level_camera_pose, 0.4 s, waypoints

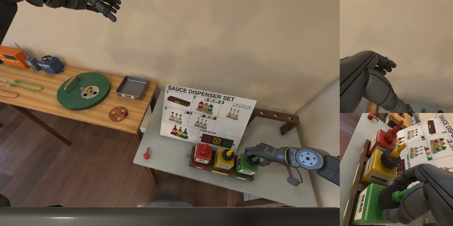R 352 617 190, 1 100 -1, -76 2 65, 39, tips 12 14 104, 21 65 105, 5 67 105, -8 34 52, -18 34 47. L -142 157 436, 81 58 7, 11 -2 -99, 81, tips 13 10 103, 18 -89 104, 3 -89 105, -11 -90 102, -24 -88 86. Base. Head 0 55. Camera 769, 0 82 57, 100 0 0
R588654297501600499424502565039t500500500i500500500m500500500r500500500l500500500 L464539359581558507511498401081t500500500i500500500m500500500r500500500l500500500 B500500500 E500500

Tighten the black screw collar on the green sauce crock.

R588654297500600500497500600024t504523494i498486498m500486497r500500497l501501497 L465539359581558507511498401081
